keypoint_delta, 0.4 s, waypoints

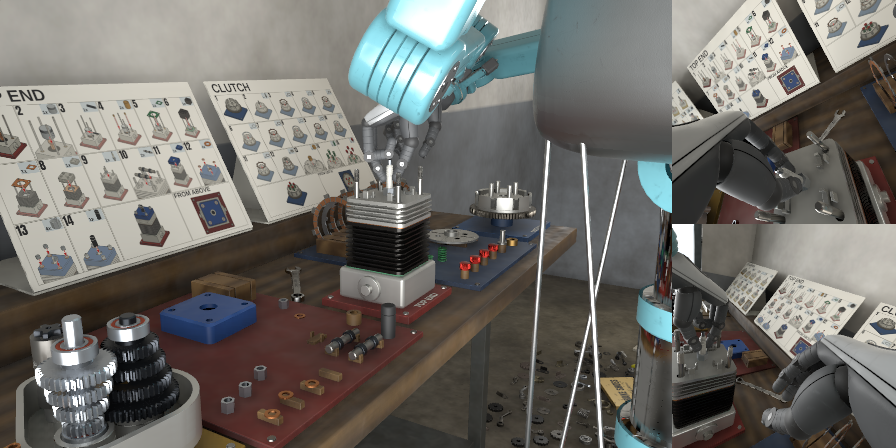R 133 129 1097, -14 86 -49, -98 -19 -5, 21, tips 15 29 125, 21 65 125, 4 65 125. L 79 148 932, 0 100 0, 99 0 -15, 0, tips 16 -37 123, 16 -57 125, 6 -44 70. Base. Camera 340, 0 23 97, 100 1 0

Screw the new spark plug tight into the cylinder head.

R500500500496499500505501501t501501500i500500500m500500500 L500500500504500498496500502t502486495i502514494m500500495 B499500500
